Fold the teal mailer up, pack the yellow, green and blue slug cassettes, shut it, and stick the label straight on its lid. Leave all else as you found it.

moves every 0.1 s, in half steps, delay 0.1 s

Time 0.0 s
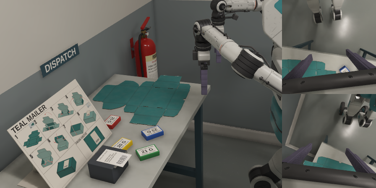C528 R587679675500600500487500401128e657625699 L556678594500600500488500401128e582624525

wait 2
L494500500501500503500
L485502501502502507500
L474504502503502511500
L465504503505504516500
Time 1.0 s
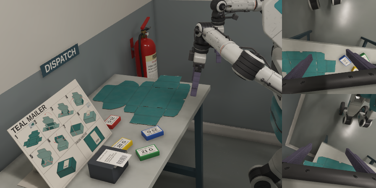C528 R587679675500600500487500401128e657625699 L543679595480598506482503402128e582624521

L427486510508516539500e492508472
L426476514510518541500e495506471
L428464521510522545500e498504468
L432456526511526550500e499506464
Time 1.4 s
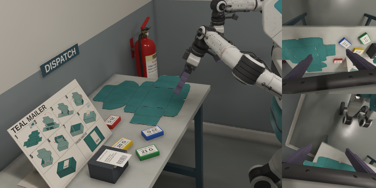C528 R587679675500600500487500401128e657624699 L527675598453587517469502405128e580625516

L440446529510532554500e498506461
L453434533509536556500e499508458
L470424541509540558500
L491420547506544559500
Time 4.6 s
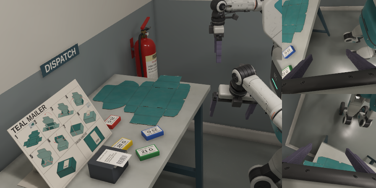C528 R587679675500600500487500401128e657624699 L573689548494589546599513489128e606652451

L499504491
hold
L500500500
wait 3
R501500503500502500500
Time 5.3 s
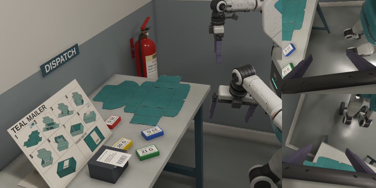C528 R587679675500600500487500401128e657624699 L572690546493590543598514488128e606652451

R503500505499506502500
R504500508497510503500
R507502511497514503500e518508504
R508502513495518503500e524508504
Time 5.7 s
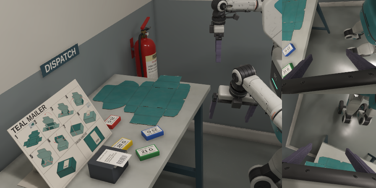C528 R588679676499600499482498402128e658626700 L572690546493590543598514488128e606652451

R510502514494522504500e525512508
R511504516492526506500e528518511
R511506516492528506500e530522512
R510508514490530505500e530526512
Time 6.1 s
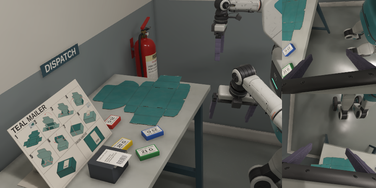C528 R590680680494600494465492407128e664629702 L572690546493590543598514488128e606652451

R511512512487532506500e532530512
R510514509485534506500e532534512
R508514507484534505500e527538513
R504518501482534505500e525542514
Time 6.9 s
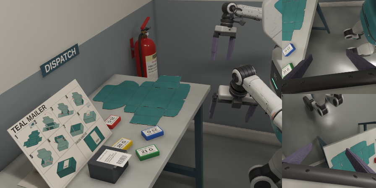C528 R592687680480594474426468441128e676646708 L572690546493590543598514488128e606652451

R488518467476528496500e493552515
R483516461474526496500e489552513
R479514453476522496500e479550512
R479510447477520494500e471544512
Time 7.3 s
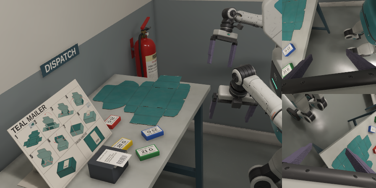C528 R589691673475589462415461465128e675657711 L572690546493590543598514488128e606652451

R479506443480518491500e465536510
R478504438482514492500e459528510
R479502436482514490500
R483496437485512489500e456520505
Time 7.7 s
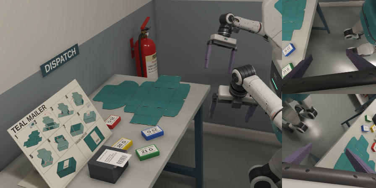C528 R584692659475584452409463482128e667666713 L572690546493590543598514488128e606652451

R487494437489510490500e455508502 Le503496499
R487494437492510491500e456500500 Le503500499
R490494440495510490500e456494498 Le503502499
R495494444496510488500e456488494
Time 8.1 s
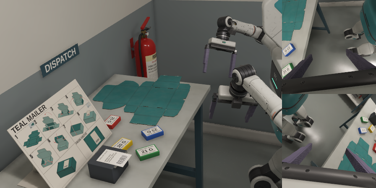C528 R581691645478582448405469493128e657668713 L572691546493590543598514488128e606651451

R498494449499508489500e459484495
R500496454501508490500e466480495
R501496458503510490500e468474494
R501498465502510492500e475476494
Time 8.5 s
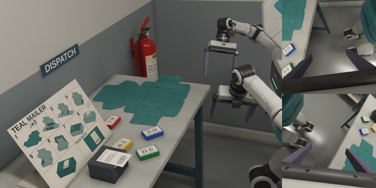C528 R581690634481584449402478500128e648665712 L572690546493590543598514488128e606651451

R504500470504508493500e477474493
R504500476506508494500e479474493
R502500480506508494500e480472491
R503502484504508495500e488474492
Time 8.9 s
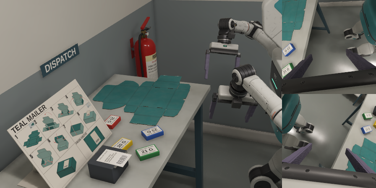C528 R581690628482587454402483506128e642659711 L572690546493590543598514488128e606651451

R504502487503508497500e492480493
R503500490505506497500e491484495
R502500494505506497500e493486496
R501500496
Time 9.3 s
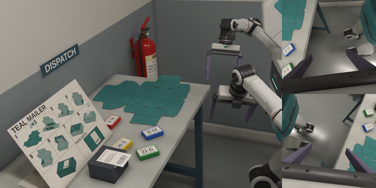C528 R582690626483589458402486510128e639654709 L572690546493590543598514488128e606651451

R501500496
R501500498500502500500
hold
hold
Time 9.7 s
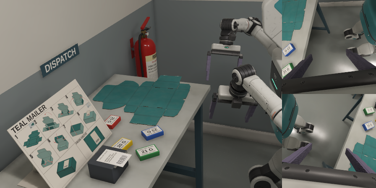C528 R582690625482590459402486512128e639653709 L572690546493590543598514488128e606651451

hold
B499500497
B497500488
B493500475
R501500503 B489500462
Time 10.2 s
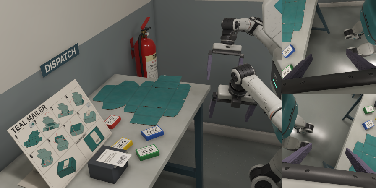C528 R584690627481590460402486515128e641653709 L572690548494590544598514485128e605651452

L501500503 B486501451
B484501441
B482501434
B480501429
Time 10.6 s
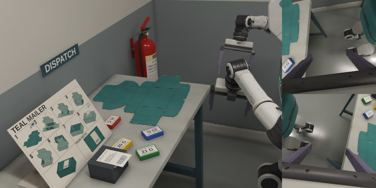C528 R600690638475590463406486530128e667653710 L576691562501590544594514470128e594651460

R502500501 B479501426
B480502426
B481502428
B482501432
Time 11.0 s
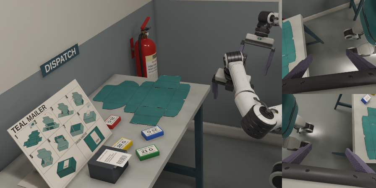C528 R625690649467589470415486551128e706653704 L584690580511590542585514449128e579651477

B483501439
B485501449
B489500460
R498500499 B492500471
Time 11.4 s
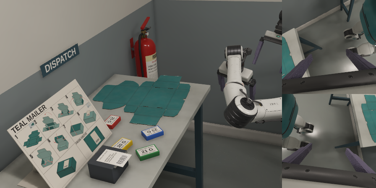C528 R646690653462589476425486565128e737653692 L593690592518590540575514435128e569651493

B496500484
R496500499 L499500497 B501500492
B512500488
B525500475
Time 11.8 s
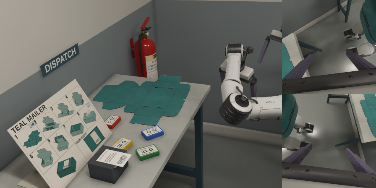C528 R650690654461590478429486568128e745653687 L595690596520590539572514432128e566651499

R501502504 B538499461
L499502504 B548498450
B555497441
B560496437
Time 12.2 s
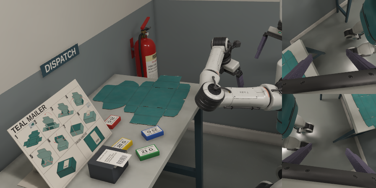C528 R650690671459590483438486577128e748653691 L588690620525590536562514423128e550652523

B561496436
B558497439
B551497445
B542498454
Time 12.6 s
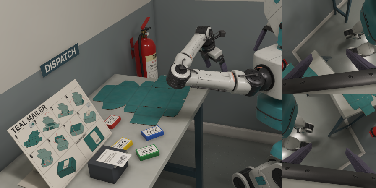C528 R654690696456590491454486588128e754653697 L583691658531590531546513412128e527651570

B532499466
L501498498 B519499480
R499500497
L501498496 B500500508
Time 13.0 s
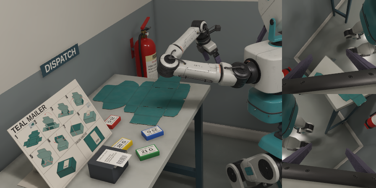C528 R657691707456590495462486591128e758653699 L584691676534590527538513409128e518651599

R499498497 B499501521
B501500532
L498500499 B502500542
R500500500 B503500552
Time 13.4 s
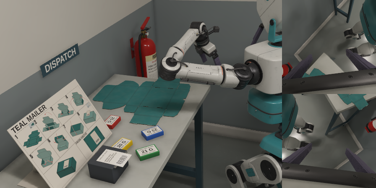C528 R650690707456590492455486588128e753653705 L579690670532590530545514412128e519651591

B503500561
R498500499 L498500499 B503500567
B503500572
R498500499500498500500 B503500575
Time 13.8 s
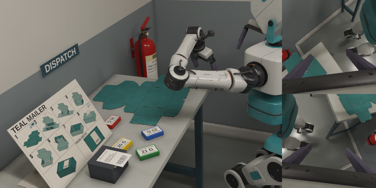C528 R631690705459590484439486578128e733653722 L568690656526590536561514422128e524652568

B503500576
B503501574
B503501571
B502500567
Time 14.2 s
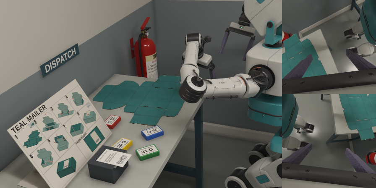C528 R609690698464590474422486561128e704653739 L559690636517590541577514438128e537652540

B502500560
R502500501 B502500551
B502500541
R501500503 B501500530
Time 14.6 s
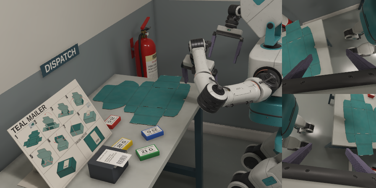C528 R594690690469590468413486547128e679653747 L556690620509590543587514453128e552652520

R501500503500502500500 B501500518
hold
R502500501 L501500503
L501500503
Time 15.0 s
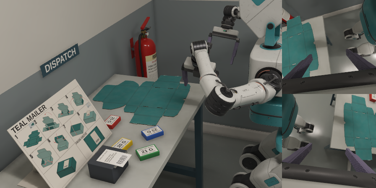C528 R590691687470590467411486543128e670653748 L555690615507590543589514457128e557652514

hold
hold
R500498500 L500498500
R500488500e500488500 L500488500e500488500
R500472500e500472500 L500472500e500472500
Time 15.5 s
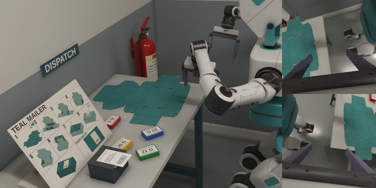C528 R591690688470590467411486544128e671653748 L555690616507590543589514456128e557651515

R500458500e500460500 L500458500e500460500
R500452500e498456499 L500452500e499456502
R500452500e498456499 L500452500e499456502
R500460500e500460500 L500460500e500460500
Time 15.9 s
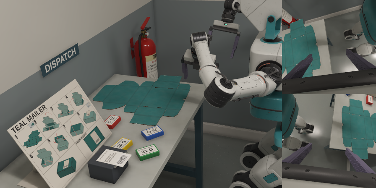C528 R590680688470590467411486544128e671645748 L555680616507590543589514456128e557644515

R500476500e502468501 L500476500e501468498
hold
R500500500
L500500500
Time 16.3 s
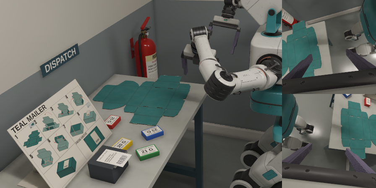C528 R591676688470590467411486544128e671638748 L555676616507590543589514456128e557637515

hold
hold
R492514491497494510460 L479518518496498501460
R487530483491490520460 L457538541489496501460
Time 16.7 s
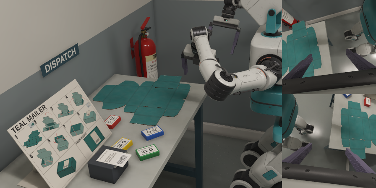C528 R590676687469589467411485543128e671639748 L555676616507590543589514457128e557637515

R482544477487486527460 L441552559485496501460
R480548472485482533460 L432558566482494503460
R479550468486482535461 L427564569482494503468e455486599
R478550470486482535500 L425564570482494503500e461490605
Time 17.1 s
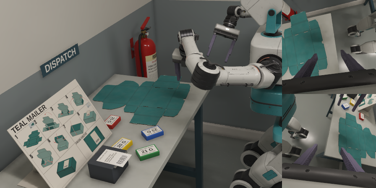C528 R586686682456577455411470535088e679647749 L541688629506595532591509459088e547634530

R479548468484480535500 L425564570482492505500e468498611
R481548468484480537500 L425564570482492505500e475508616
R483548469484482537500 L425564570482494505500e483518616
R482548471484482535500 L427562569482494505500e493522624
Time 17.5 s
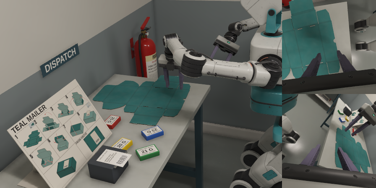C528 R582697674445557439418450527066e686654748 L525702644503598518592504462060e540634555

R483546474488484532500 L431558564484494503500
R485544476488484530500 L434554560486494504500
R486544479491486529500e477550501 L440550554486494504500
R489552482492488525500 L449546546488496504500
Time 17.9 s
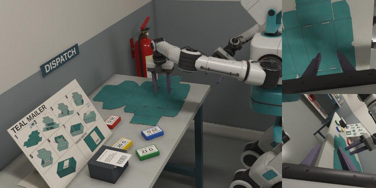C528 R578707669442537427428434523066e683660748 L510715658502600505594500466060e540641583

R496560488495492515500 L466542533492498504500
R498564493498496508500 L480536517497498503500
R501558496 L490526505
R501548498 L495518503
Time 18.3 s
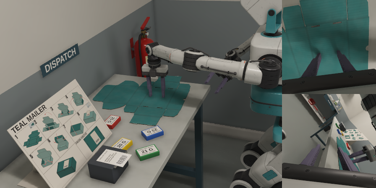C528 R577720666443528423434428523066e679672747 L504724664500600500595500467060e546650601

R500530500 L499510502
R500512500 L500510500
hold
hold
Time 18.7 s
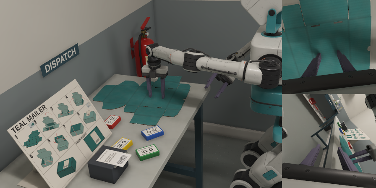C528 R577725666443528423434428523066e678676747 L504724664500600500595500467060e546651602

L502510501
L515510499
L533510496
L550512495
R497500501 L559512492
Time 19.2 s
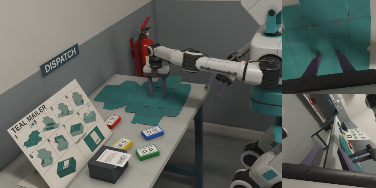C528 R577725666443528423434428523066e678676747 L507724663499600500595501468060e544649598

L564512491
L564512491
L566512492
R497500501 L564512491
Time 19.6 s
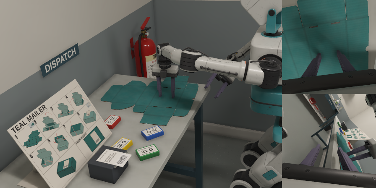C528 R577725666443529423434428523066e678676747 L519724662499600500595501468060e542645591

L564512490
L564512490
R498500499 L566512492e499486489
L564512491
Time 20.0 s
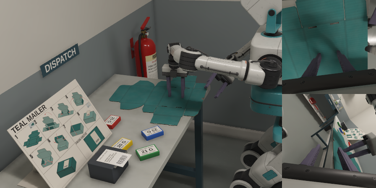C528 R577725666443529423434428523066e678676747 L531724660499600500595501467060e541642587

R497502501 L564512490
L563512489
L556512491
L542512493
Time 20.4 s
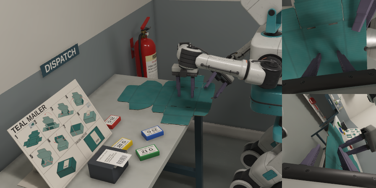C528 R576726666443529423434428523066e677676747 L544724659499600501595501467060e541639585

L525512495
hold
hold
hold
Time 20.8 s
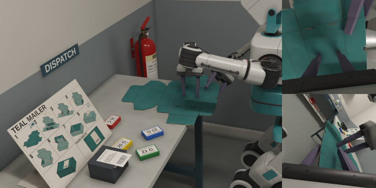C528 R576726666443529423434428523066e677676747 L549724658500600500595501467060e541639585

R502500507500496500500
R506498513500490500494
R506486508
R502474501500498500482
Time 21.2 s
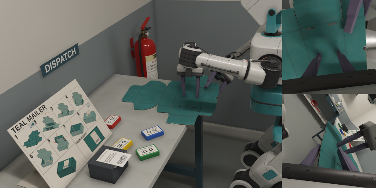C528 R577725668446529421433428520066e677675747 L549724658500600500595500467060e541639585

R499464496497500491500
R495458496494500481471
R484456499493502470500
R477462499491502457483
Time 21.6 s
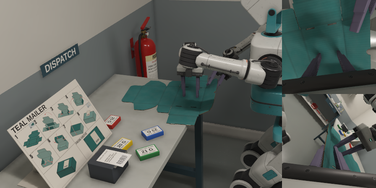C528 R577717667449532420426436522035e677671748 L549724658500600500595500467060e541639585

R470470501488502446500
R463480503490504440491e424466507
R463490505491504438500e417466502
R465494503491504442500
